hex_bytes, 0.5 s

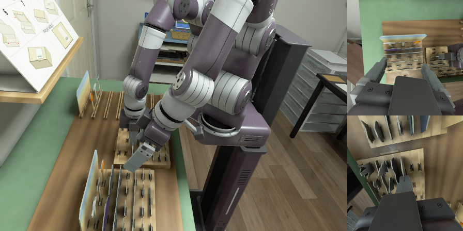R -71 588 644, 0 100 0, -100 0 -10, 2. L -35 413 417, -45 89 7, 15 0 99, 94. Base. Camera 675, 8 58 81, 99 -13 0

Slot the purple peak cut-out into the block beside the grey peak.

8008047ED80D8127FEDF98027FD804800800800000800800800
